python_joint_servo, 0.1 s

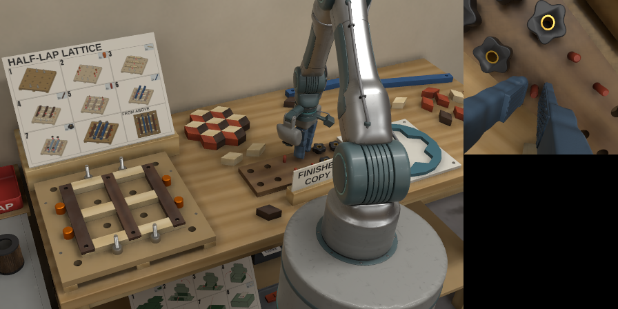R joints 18 45 113 1 22 -49, 504 -149 40, 0 0 -100, -51 86 1, 18. Torso joints 298. Base. Camera -657 631 1077, 72 -34 -60, -41 -91 2
arm.servo_j([0.306, 0.790, 1.964, 0.010, 0.388, -0.849])
arm.gripper.move(0.018)
torso.move(0.298)
base.move(0.000, 0.000, 0.000)

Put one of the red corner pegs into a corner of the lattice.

arm.servo_j([0.308, 0.808, 1.954, 0.004, 0.377, -0.850])
